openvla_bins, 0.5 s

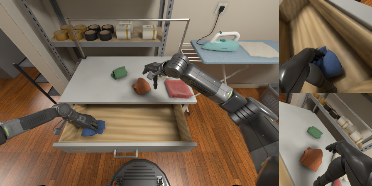R 58 -76 616, -9 51 86, -49 -77 40, 96, tips 16 -12 123, 21 104 125, 4 106 125, -13 107 121, -28 104 103. L -343 234 720, -20 62 76, -98 -13 -15, 96, tips 15 10 124, 21 -104 124, 4 -102 126, -14 -103 123, -30 -99 106. Base. Head 0 49. Camera 1387, 0 -63 -77

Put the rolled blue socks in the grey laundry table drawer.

128 128 128 128 128 128 255 128 128 128 128 128 128 128 128 128 128 128 128 128 128 128 135 128 128 128 137 122 255 128 127 129 128 135 130 127 128 128 128 128 128 129 126 127 128 128 128 128 128
